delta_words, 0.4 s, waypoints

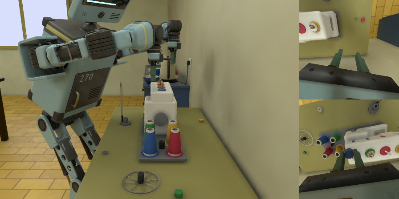R 17 208 1128, -1 100 0, -5 0 100, 26. L 142 170 1465, 0 100 0, 29 0 96, 40. Base. Camera 517, 0 27 96, 100 0 0

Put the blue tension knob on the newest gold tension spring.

R right 43 away 20 ccw 2 tipright 1 close 26 L right 0 tipaway 0 B500500500
